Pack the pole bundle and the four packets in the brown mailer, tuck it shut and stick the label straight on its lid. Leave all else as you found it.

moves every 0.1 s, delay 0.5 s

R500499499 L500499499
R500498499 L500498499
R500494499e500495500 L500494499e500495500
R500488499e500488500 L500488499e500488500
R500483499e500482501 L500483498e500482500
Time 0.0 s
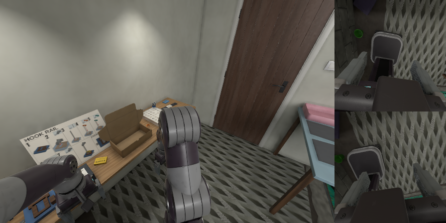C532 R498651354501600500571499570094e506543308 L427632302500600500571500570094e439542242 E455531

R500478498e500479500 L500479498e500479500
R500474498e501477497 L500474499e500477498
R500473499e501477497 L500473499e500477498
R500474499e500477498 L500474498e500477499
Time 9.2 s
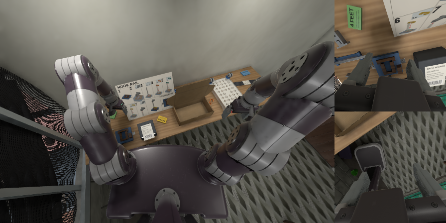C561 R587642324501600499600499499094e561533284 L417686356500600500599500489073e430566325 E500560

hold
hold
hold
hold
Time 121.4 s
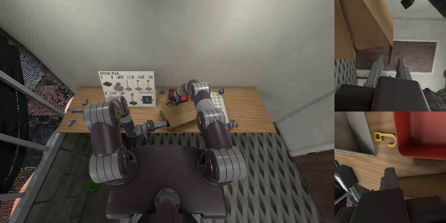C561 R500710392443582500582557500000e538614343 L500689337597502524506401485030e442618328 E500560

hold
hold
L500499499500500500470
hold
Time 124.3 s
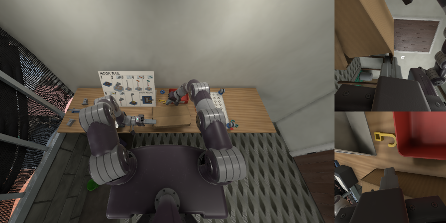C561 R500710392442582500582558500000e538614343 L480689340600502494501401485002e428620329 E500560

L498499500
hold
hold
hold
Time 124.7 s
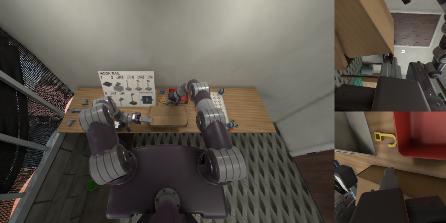C561 R500710392443582500582557500000e538614343 L472689343599502487500401484002e424623329 E500560

hold
hold
L502499499
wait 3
L501499499500500500524
hold
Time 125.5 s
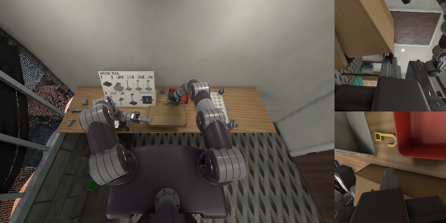C561 R500710392443582500582557500000e538614343 L472689343599502486500401484002e424623329 E500560

hold
hold
hold
hold
L489499500
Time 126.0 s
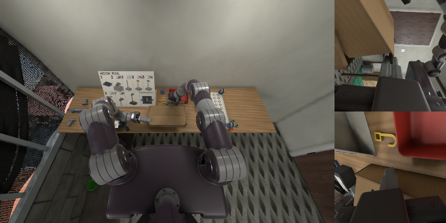C561 R500710392443582500582557500000e538614343 L472689343599502486500401485027e424623329 E500560

R500499499 L477499502
L473498503
L476497502
L483493501
L490488500501500501500
L495482495504497505500
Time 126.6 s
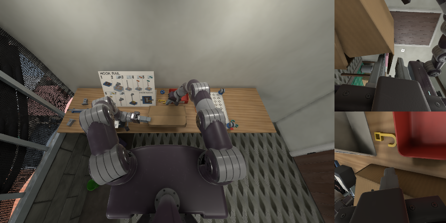C561 R500710392442582500582558500000e538614343 L469689344599502486500401484026e421624328 E500560

L498478489508494510500
Re500502501 L502476484511491514500e497440483
L508478482513489517474
R501499496 L519486483515489519500
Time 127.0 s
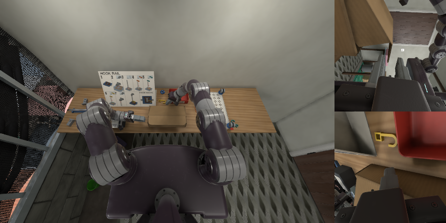C561 R500710392443582500582557500000e539614343 L460687345599502486500401484026e417622327 E500560

R501498494 L529495486515489520500
R501499492 L536500488515489520500
R501499493 L538502488514489519500
R501499495 L543505488513489518500
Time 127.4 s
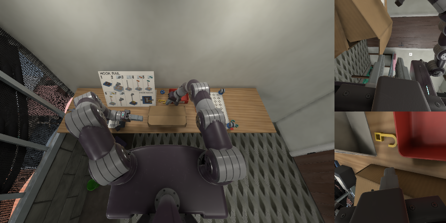C561 R500710392443582499582557500000e539614343 L459679341598519499518405473026e415599320 E500560

L547507489513489517500
L549510491511491515500
L547511492509493513500e566501496
L539510494506494509500e558504500
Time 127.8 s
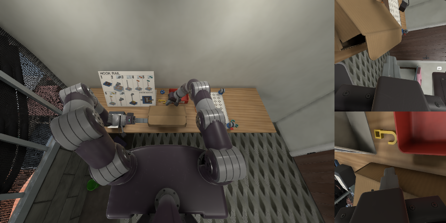C561 R500710390442582500582558500000e538611344 L471677336588543522548422460000e427582313 E500560

L528507496505496506500e545504496
L515504497503498503500e526503495
Le510501498
hold
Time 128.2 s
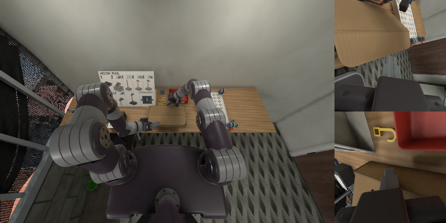C561 R500710390442582500582558500000e538611344 L491680333572556542570443457000e453579309 E500560

L500499499500500500500
hold
L500500499
R500499497 L500503502
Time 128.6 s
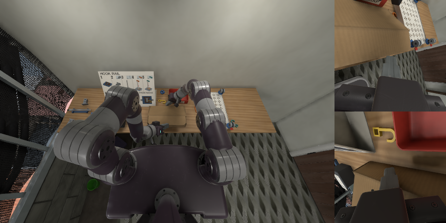C561 R500710389442582500582558500000e538611344 L501683332565559548576451458000e464580308 E500560

R500499495 L499506505
L499507507
L499506506
L499503503
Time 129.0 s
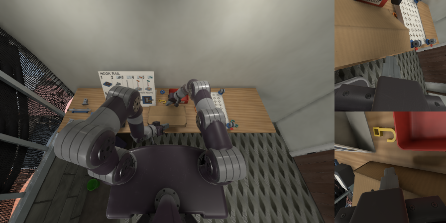C561 R500710390442582500582558500000e538611344 L501683332565559549576451458000e465580308 E500560

hold
hold
hold
hold
